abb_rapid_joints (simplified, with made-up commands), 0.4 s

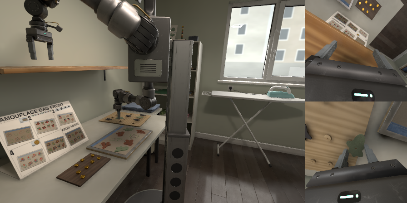R joints -5 0 30 105 14 -100 -53, 320 -446 62, 0 -1 -100, -16 99 -1, 49. L joints 125 8 -113 84 -78 36 163, 550 99 540, 0 0 -100, 0 100 0, 110. Torso joints 879. Base. Camera 14 881 524, 1 -97 -23, -100 -2 2
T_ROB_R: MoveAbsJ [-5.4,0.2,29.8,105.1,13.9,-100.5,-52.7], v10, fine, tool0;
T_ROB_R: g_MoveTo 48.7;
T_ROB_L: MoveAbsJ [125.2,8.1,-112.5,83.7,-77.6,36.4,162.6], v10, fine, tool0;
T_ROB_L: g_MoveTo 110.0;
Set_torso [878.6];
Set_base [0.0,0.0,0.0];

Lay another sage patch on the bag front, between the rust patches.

T_ROB_R: MoveAbsJ [-9.1,-3.1,20.9,110.5,1.2,-100.9,-69.3], v200, fine, tool0;
T_ROB_R: g_MoveTo 38.8;
T_ROB_L: MoveAbsJ [125.2,8.2,-112.5,83.8,-77.6,36.4,162.7], v10, fine, tool0;
